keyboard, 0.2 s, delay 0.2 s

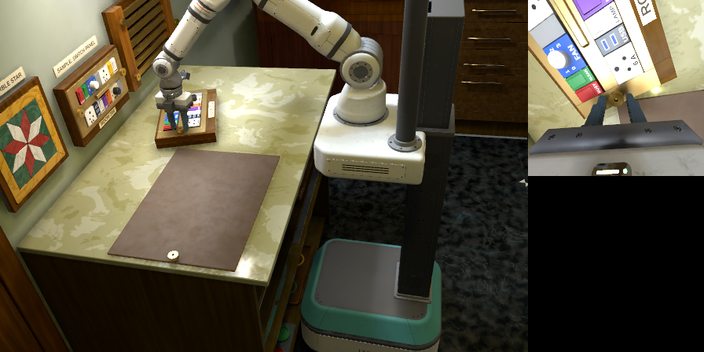R -364 869 1457, -1 100 0, 95 1 -33, 36. Base. Camera 940, -6 60 80, 100 9 0

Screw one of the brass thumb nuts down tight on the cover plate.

> f1 w1 q25
